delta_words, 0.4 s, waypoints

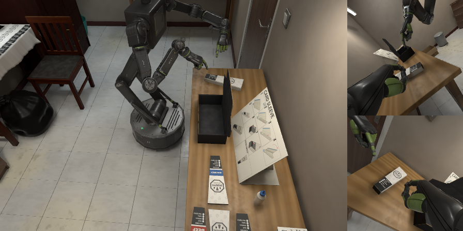R 122 950 1264, 8 100 0, 99 -8 -12, 0, tips 33 78 94, 28 110 122, 5 40 64, -10 37 59, -22 37 54. L 298 995 1500, -8 94 -33, 19 34 92, 0, tips 33 -78 95, 29 -109 122, 5 -40 64, -10 -38 59, -22 -38 54. Base. Camera 1901, -3 74 67, 100 3 0

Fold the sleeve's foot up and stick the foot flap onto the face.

R left 2 up 10 near 15 ccw 2 tipright 1t500500501i500500500m500500500r500500500l500500500 L right 0t500500500i500500500m500500500r500500500l500500500 B500500500
